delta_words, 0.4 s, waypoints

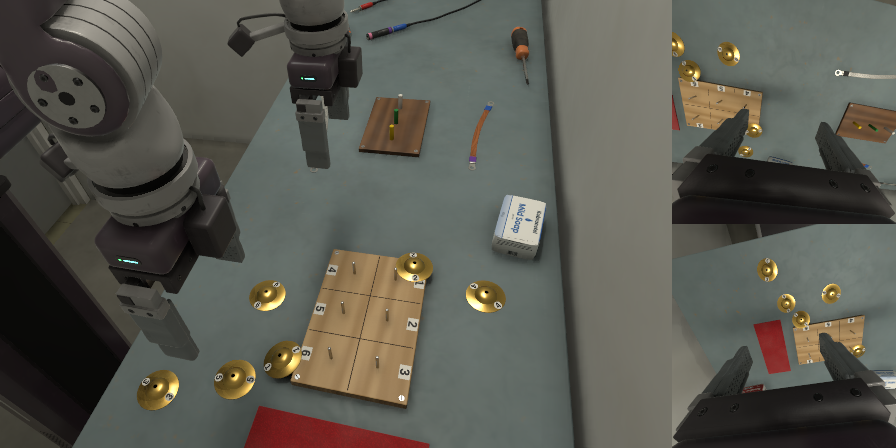R -147 346 248, 0 100 0, 25 0 97, 94. L -42 377 516, 0 100 0, 25 0 97, 94. Camera 555, -6 73 68, 100 9 0

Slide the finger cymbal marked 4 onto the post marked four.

R right 1 down 1 tipaway 0 L left 1 down 99 tipaway 0
